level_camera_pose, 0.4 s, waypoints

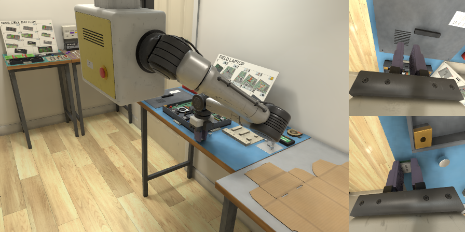R 135 603 1036, 0 100 0, 84 0 54, 18. L -78 499 1507, 0 100 0, 83 0 55, 15. Base. Camera 624, 1 44 90, 100 -3 0
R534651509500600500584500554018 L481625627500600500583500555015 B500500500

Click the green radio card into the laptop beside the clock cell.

R541638522500600500584500554013
